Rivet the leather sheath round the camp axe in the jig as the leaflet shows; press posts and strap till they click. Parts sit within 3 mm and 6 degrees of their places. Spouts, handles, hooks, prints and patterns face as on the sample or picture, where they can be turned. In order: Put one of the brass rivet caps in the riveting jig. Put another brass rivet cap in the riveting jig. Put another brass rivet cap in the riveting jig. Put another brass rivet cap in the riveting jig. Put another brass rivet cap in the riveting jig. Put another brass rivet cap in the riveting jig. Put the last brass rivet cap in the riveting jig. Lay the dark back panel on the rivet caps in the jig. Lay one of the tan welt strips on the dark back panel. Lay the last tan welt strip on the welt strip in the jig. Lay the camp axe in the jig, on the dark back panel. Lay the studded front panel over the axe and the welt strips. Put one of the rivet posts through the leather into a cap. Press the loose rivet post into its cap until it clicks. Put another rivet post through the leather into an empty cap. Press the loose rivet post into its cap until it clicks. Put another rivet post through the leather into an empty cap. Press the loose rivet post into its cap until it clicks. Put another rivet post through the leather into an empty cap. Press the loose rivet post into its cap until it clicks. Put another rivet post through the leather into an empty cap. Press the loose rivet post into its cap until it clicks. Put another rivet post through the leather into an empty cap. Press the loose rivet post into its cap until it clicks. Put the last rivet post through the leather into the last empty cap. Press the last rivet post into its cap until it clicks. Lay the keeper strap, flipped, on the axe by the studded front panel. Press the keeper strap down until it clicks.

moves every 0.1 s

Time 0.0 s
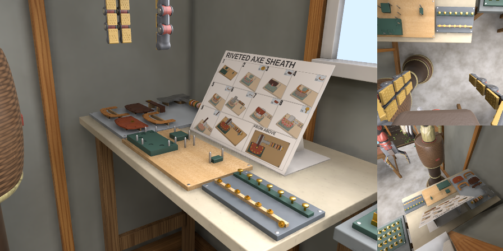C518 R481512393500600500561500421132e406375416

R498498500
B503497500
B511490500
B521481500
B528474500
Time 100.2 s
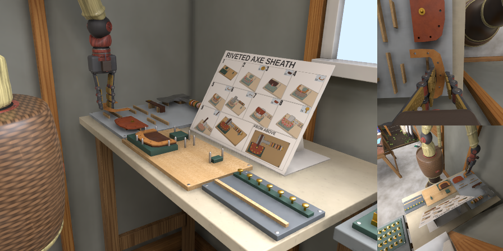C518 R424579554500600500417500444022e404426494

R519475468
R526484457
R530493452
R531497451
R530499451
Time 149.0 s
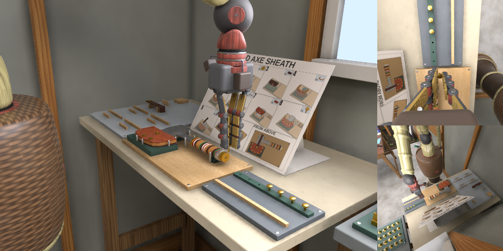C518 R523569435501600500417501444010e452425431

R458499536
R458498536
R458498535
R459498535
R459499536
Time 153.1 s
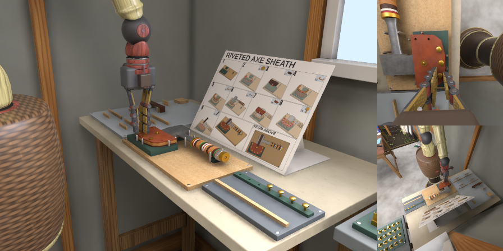C518 R466579487499600501418500443017e427417460

hold
hold
hold
R500496500
R501493501500500500480
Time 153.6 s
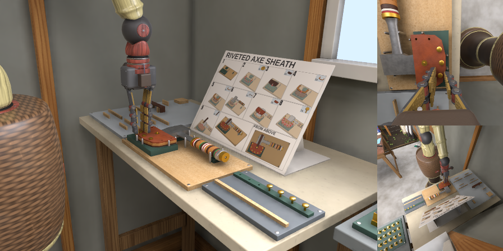C518 R466579488499600501418500443020e427417460

R501493500
hold
hold
hold
R500498499
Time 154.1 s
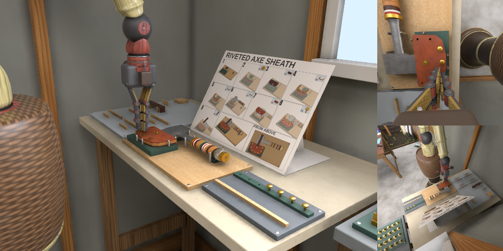C518 R466578488499600501418500443000e427416459

hold
hold
hold
R500502499
R500506499
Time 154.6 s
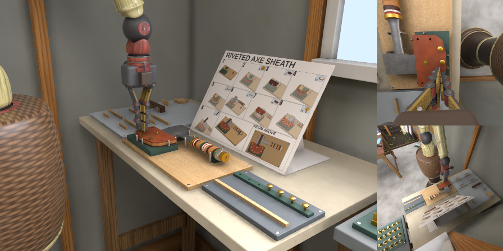C518 R467578488499600501418500443000e427417459

R499510499
R499511499
R499515499
R499518499
hold
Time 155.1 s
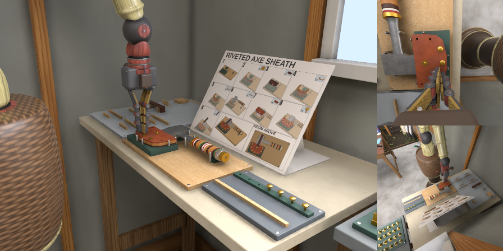C518 R467579488499600501418500443000e429418461

hold
R499512498
R499505498
R502494497
R506484493500500499514
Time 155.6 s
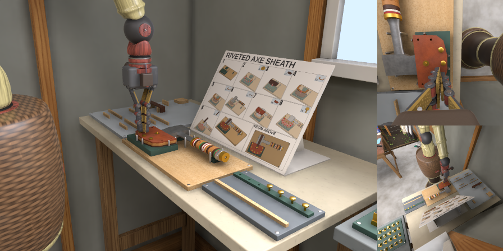C518 R468578488499600501418500443000e428418460

R514478483
R524481473
R533489466
R538496464
R540498463
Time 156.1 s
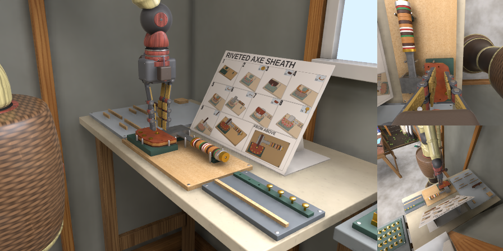C518 R483572472499600501418500443020e430415450

R540499463
R539499462
R538499462
R539499462
R540499463
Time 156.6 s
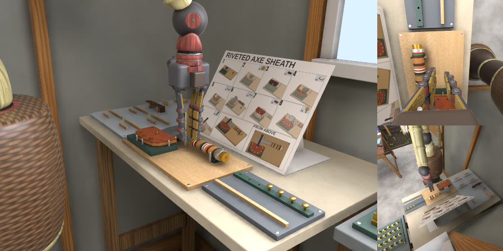C518 R504572452499600501418500443020e442419441

R539499464
R539499464
R539498463
R539498463
R538499464
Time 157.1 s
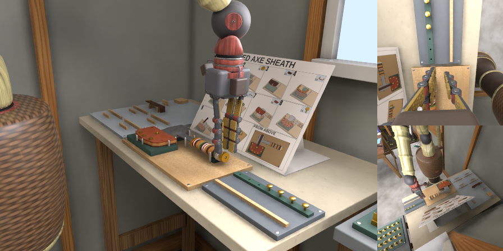C518 R525572432499600501418500443020e453425431

R538499464
R537501464
R536503465
R530509471
R523514478
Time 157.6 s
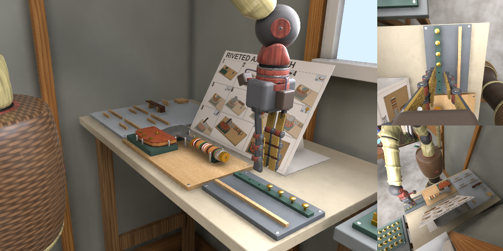C518 R544575414499600501418500443020e465436421

R512515487499501499500
R505512495
R500506500
hold
hold
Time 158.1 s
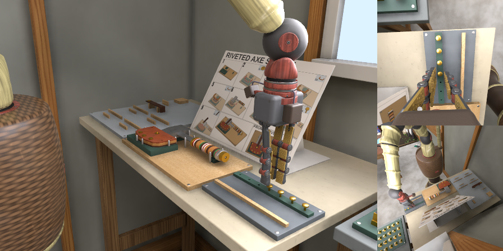C518 R547580412500600500417500444020e469441420

hold
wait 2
R498498501
hold
R498497501
hold
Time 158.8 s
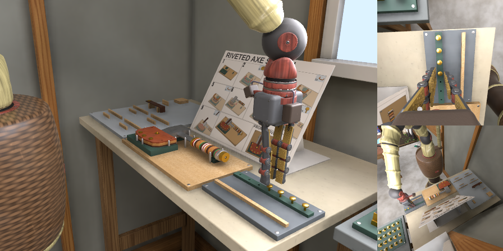C518 R547580412500600500417500444020e468441420

hold
hold
R498503500
R498507500
R498509500
R499506500500500500488
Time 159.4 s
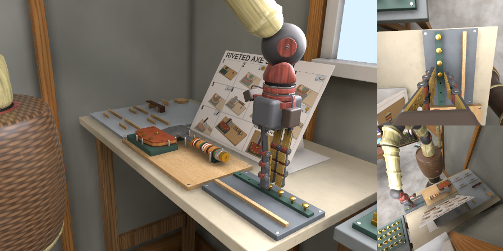C518 R547583412500600500417500444020e469443420

R498503500
R498501500
hold
hold
hold
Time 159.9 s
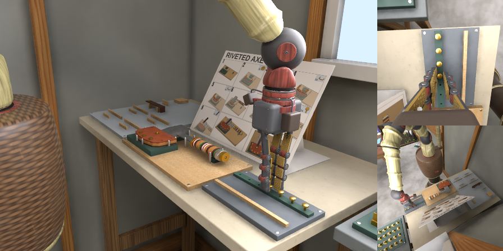C518 R546584412500600500417500444011e470444420

hold
hold
R499498500500500500497
hold
hold
R498491501
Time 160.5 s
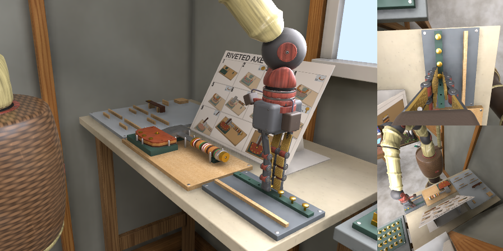C518 R547584412499600500417500444010e470444419

R497483501
R494472505
R487467511
R476469522
R465479532
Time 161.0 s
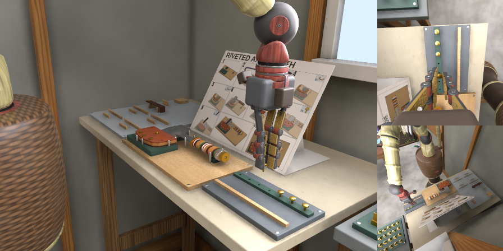C518 R541572417500600500417500444010e462433423

R459489538
R457495539
R457498539
R457498539
R457498539
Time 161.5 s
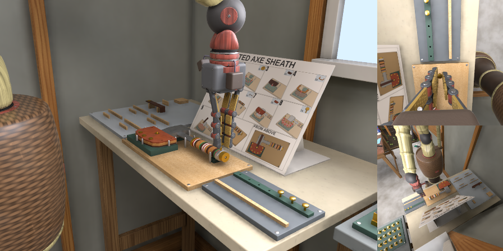C518 R519570438500600500417500444010e449423433

R457498539
R457499539
R457499539
R456499539500500500500
R458499539
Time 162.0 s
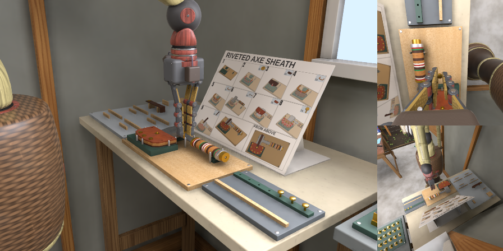C518 R497570459501600499417500444010e437416443

R462503535
R469508528
R480511518
R490510509
R496506503
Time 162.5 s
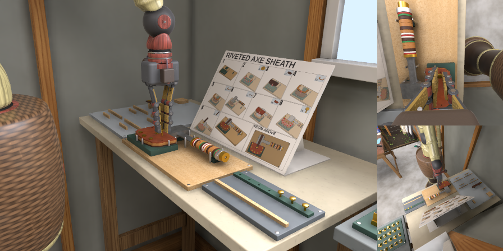C518 R483574472501600499417500444010e432416450

hold
R500499499
hold
hold
hold
hold
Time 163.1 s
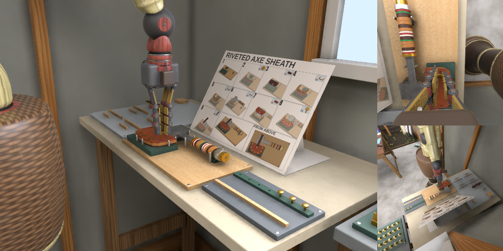C518 R483575472500600500417500444010e433417451

R500499498
hold
hold
hold
R499500500
R500503499500500501500
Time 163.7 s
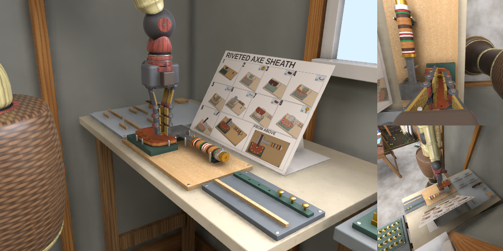C518 R483575472500600500417500444010e433417451

R500506499
R500507499
R499504499
hold
hold
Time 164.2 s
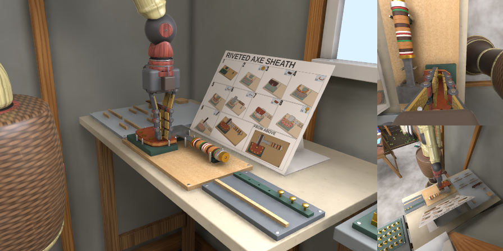C518 R483578472499600500417499444010e435419451

R499499500
hold
hold
R499500499
R499501499500500500510
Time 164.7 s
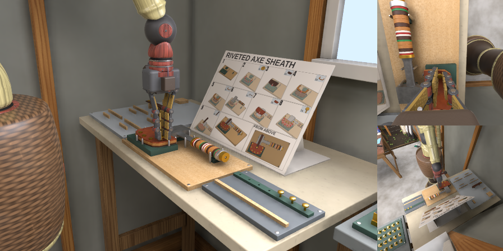C518 R483579472499600500417499444010e436419451

R499501499
hold
R499500499
hold
hold
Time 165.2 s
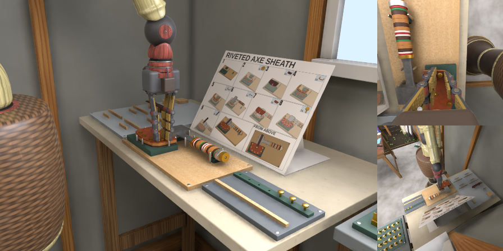C518 R483579472499600500417499444020e436420452

hold
hold
R501497500
R501494501501500500480
R501494501
R499496499500500500500
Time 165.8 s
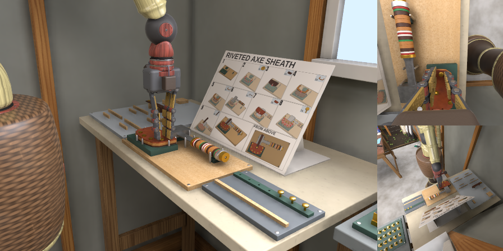C518 R484578472499600500417500444020e435419451

R499497499
hold
hold
hold
hold
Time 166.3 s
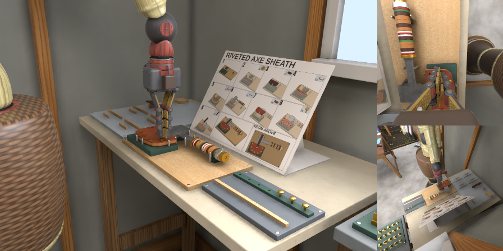C518 R484578472499600500417499444000e435419451

hold
R499503499
R499506499
R499509500
R500511500
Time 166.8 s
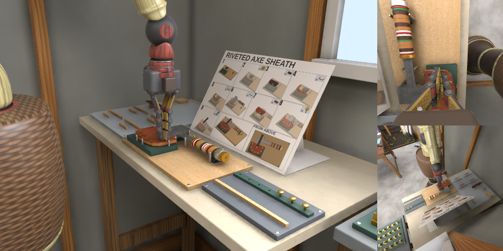C518 R484579472499600500417499444000e436420452

R499515499
R499518499
R499519499
hold
R499518499
hold
R499517499
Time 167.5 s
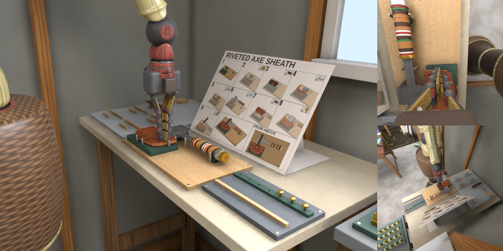C518 R484580472499600500417499444000e438421452

R499511499
R500504499
R502492496
R507481491501500499514
R517477480
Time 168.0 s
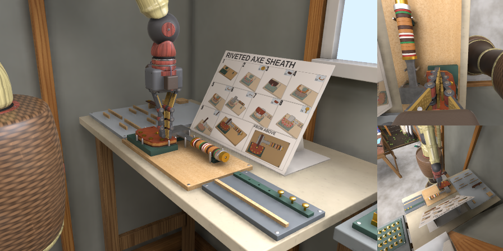C518 R486577471499600500417499444000e435418450

R527482469500500500500
R535491463
R540497461
R541499460
R541499459
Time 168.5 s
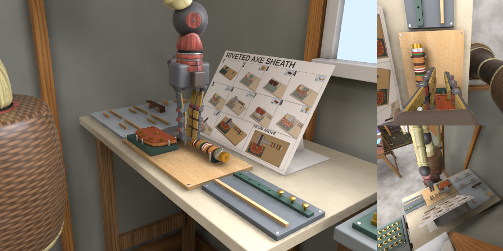C518 R502572454499600501417499444020e443420440

R540498459
R540498459
R540499460
R540499460
R540499461
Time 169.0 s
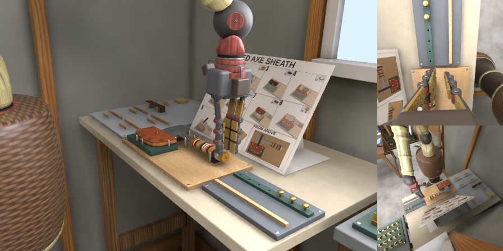C518 R526572430499600501417499444020e454427429

R540499461
R539500461
R538502461
R533509467499500498500
R526515474
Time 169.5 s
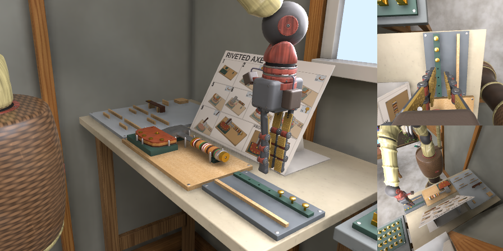C518 R547574410499600500417499444020e466438419

R514516485
R505513494
R500507500
hold
hold
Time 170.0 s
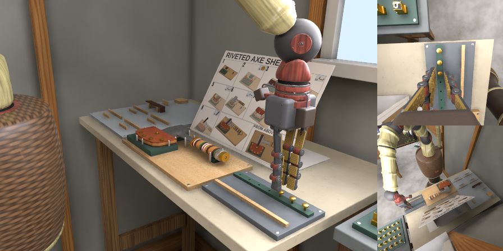C518 R551580405500600500417500444020e470444416

hold
hold
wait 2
R498497501
hold
hold
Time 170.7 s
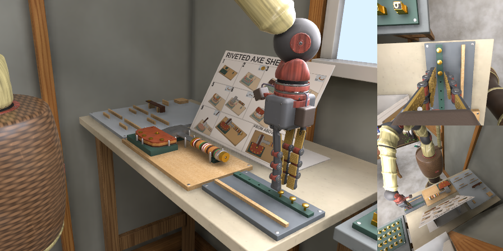C518 R551580406500600500417500444020e470444417

hold
R498503500
R498507500501500500500
R498508500
R499506500500500500488
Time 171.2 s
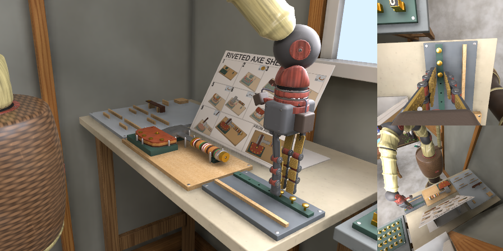C518 R551583406500600501417500444020e471446416

R498503500
R498500500
hold
hold
hold
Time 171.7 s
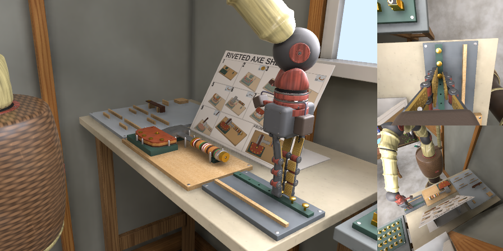C518 R551584405500600500417500444010e472446416

hold
R499499500500500500497
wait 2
R498492500
R498484501
R494472505
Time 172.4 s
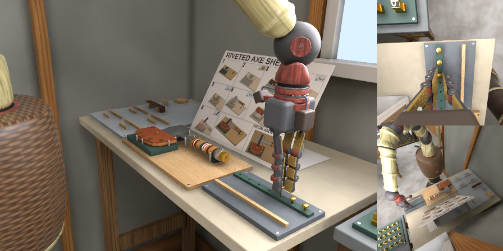C518 R550580406500600500417500444010e471445416

R488466512
R478469523
R467479534
R461489539
R461494541
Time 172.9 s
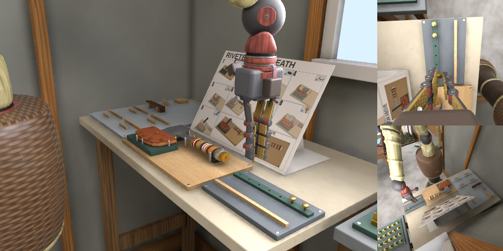C518 R536569421500600500417500444010e459431424

R460498541
R460499541
R459499541
R460498541
R460498541
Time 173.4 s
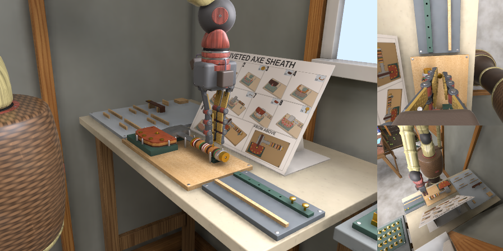C518 R515569444500600500417500444010e448422435

R460498542
R460498542
R460498541
R460498541
R460499541
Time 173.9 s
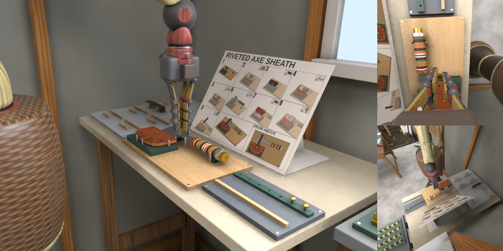C518 R494569466500600500417500444010e436417445

R460499542
R460498542
R460499541
R462500540
R466504535
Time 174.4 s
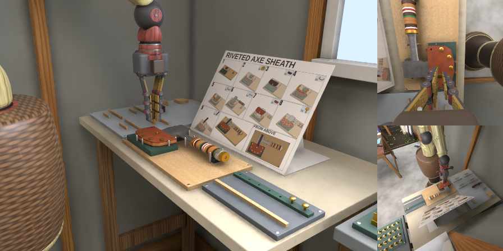C518 R476570486500600499417500444010e425414456

R472507529
R482510519
R491511510
R497507503
hold
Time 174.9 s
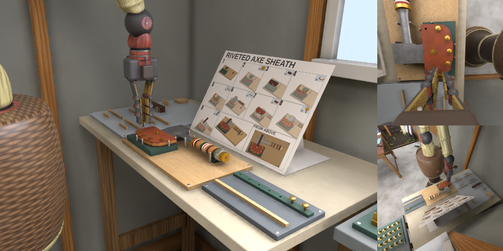C518 R467575496500600500417500444010e424417462

hold
hold
hold
hold
R501499498
R501499497
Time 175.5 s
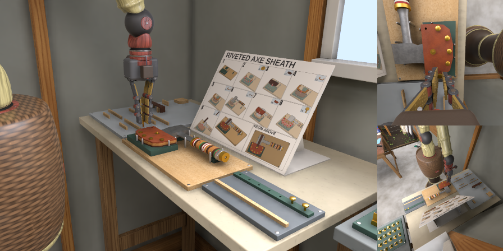C518 R467575496500600500417500444010e424417462

hold
hold
hold
R500501499
R500503499
R499506499
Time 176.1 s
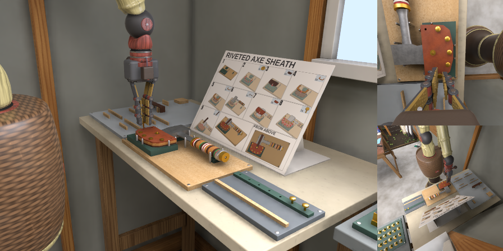C518 R467576495500600500417500444010e425417462

R499507499
R500505499500500500500
hold
hold
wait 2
R500500499
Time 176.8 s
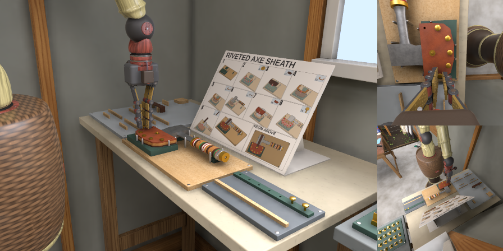C518 R467578495500600500417500444010e426419463

R500501499500500500510
R500501499
R499500499
R499500499
hold
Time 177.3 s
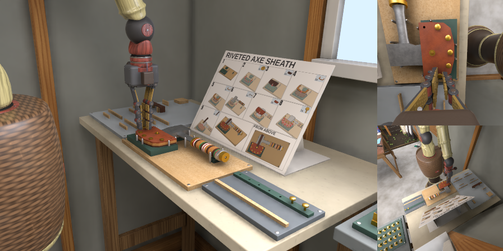C518 R467579496500600500417500444012e427419464

hold
hold
hold
hold
R501496499
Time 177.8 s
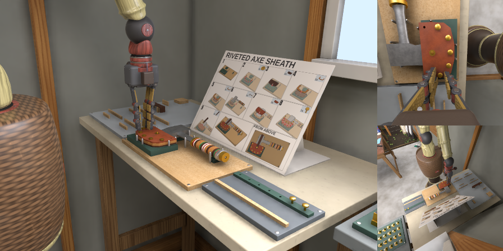C518 R467579496500600500417500444020e427419464

R502494500500500500480
R502494500
R500496499
hold
hold
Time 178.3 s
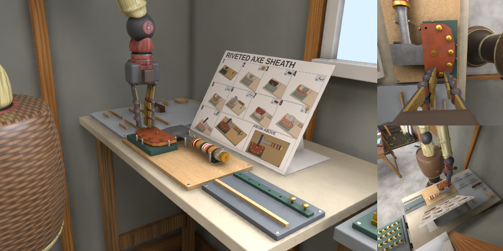C518 R468578496499600500417500444017e426418463

hold
hold
R500498499
hold
hold
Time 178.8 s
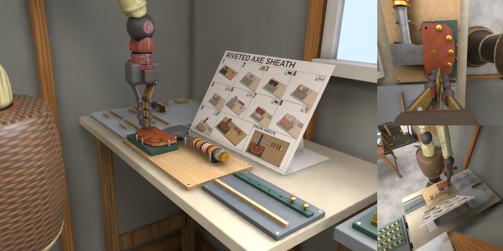C518 R468578496499600500417500444000e426418463

hold
R500502499
R500506499
R499510498
R499511498
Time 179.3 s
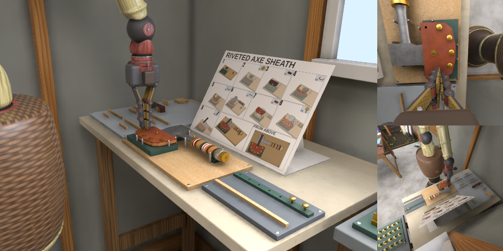C518 R468579496500600500417500444000e427419464

R499515498
R499518498
R499518498
hold
hold
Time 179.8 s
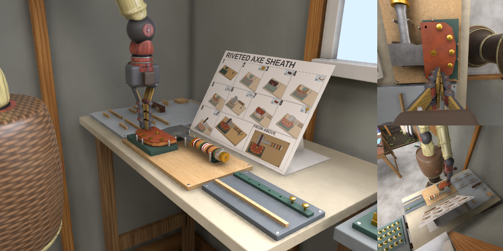C518 R468579496500600500417500444000e428420465

R499512498
R499504497
R502493495
R507482490500500500520
R516477478
